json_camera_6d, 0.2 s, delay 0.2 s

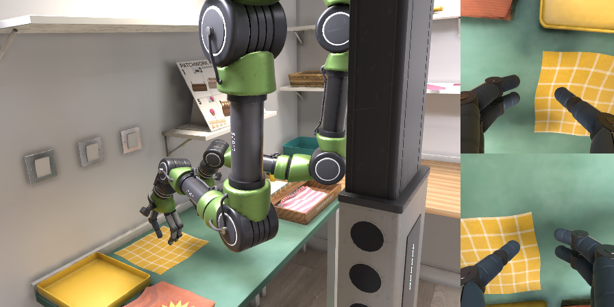R -85 207 1282, 6 96 27, 80 12 -59, 41, tips 0 -30 146, 12 28 147, -12 29 146. L -198 255 1140, 6 96 28, -80 -12 59, 41, tips 0 30 145, 12 -29 146, -12 -28 146. Base. Camera 670, -6 -96 -28
{"right": {"position": [-0.085, 0.207, 1.282], "rotation": [0.603, -0.253, 0.757, 0.796, 0.118, -0.594], "gripper": 0.041, "thumb": [0.000, -0.030, 0.146], "index": [0.012, 0.028, 0.147], "middle": [-0.012, 0.029, 0.146]}, "left": {"position": [-0.198, 0.255, 1.140], "rotation": [-0.599, 0.259, -0.758, -0.799, -0.118, 0.590], "gripper": 0.041, "thumb": [0.000, 0.030, 0.145], "index": [0.012, -0.029, 0.146], "middle": [-0.012, -0.028, 0.146]}, "base": [0.000, 0.000, 0.000]}

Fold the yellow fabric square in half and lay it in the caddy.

{"right": {"position": [-0.116, 0.241, 1.310], "rotation": [0.597, -0.254, 0.761, 0.800, 0.117, -0.588], "gripper": 0.041, "thumb": [0.000, -0.030, 0.146], "index": [0.012, 0.028, 0.147], "middle": [-0.012, 0.029, 0.146]}, "left": {"position": [-0.229, 0.288, 1.168], "rotation": [-0.599, 0.259, -0.757, -0.798, -0.121, 0.590], "gripper": 0.041, "thumb": [0.000, 0.030, 0.145], "index": [0.012, -0.029, 0.146], "middle": [-0.012, -0.028, 0.146]}, "base": [0.000, 0.000, 0.000]}
